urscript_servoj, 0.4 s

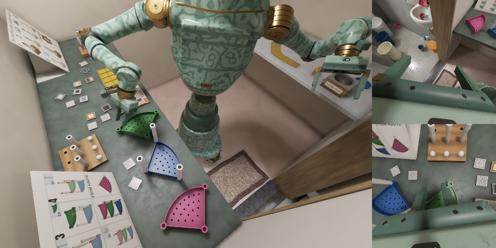R joints 48 68 -59 129 73 -107 -59, 427 -350 153, 44 -25 -86, -50 -87 0, 36. L joints -31 49 74 143 -130 104 -47, 307 442 340, 74 -8 -67, -36 -89 -29, 110. Torso joints 404. Base. Camera 803 -25 754, -56 -6 -83, -15 99 3
servoj([0.8391, 1.1897, -1.0366, 2.2529, 1.2737, -1.8601, -1.0297]) # right
rq_move(173) # right
servoj([-0.5388, 0.8497, 1.2939, 2.5028, -2.2662, 1.8229, -0.8252]) # left
rq_move(0) # left
set_torso([0.404])
set_base([0.000, 0.000, 0.0000])

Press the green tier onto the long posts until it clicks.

servoj([0.6225, 1.4346, -1.0957, 2.3561, 1.0398, -1.4905, -1.1314]) # right
servoj([-0.5389, 0.8505, 1.2922, 2.5022, -2.2676, 1.8220, -0.8242]) # left
set_base([0.000, 0.000, 0.0001])
